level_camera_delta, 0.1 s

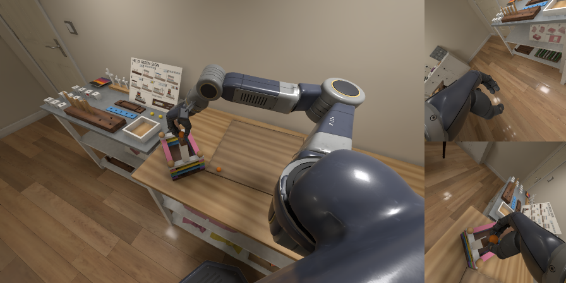R -110 391 414, 0 100 0, -91 0 41, 15, tips 15 31 124, 24 60 125, 6 62 125, -10 43 56, -22 42 51. L -537 405 -21, 0 100 0, 70 0 -72, 32, tips 15 -23 124, 23 -70 125, 7 -70 125, -10 -40 66, -22 -39 59. Base. Head -34 46. Camera 656, 0 72 69, 100 0 0

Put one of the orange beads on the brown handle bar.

R499505500500500500485t501511498i499494499m500494498r500500500l500500500 L500500500500500500501t500500500i500500500m500500500r500500500l501500499 B500500500
